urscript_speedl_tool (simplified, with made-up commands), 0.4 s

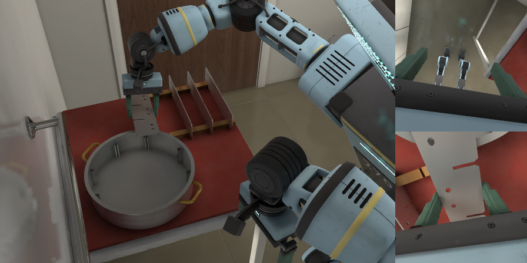R -169 912 978, -5 97 -24, -97 -10 -20, 66. L 116 721 431, 0 100 0, -47 0 88, 110. Base. Camera 1805, 0 71 70, 100 0 0

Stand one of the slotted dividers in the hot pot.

right: speedl(in_tool([0.015, -0.002, -0.032, 0.05, -0.35, 0.63]), a=5)
right: rq_move(114)
left: speedl(in_tool([0.000, 0.000, 0.000, 0.00, 0.00, 0.00]), a=5)
left: rq_move(0)
set_base([0.000, 0.000, 0.000])
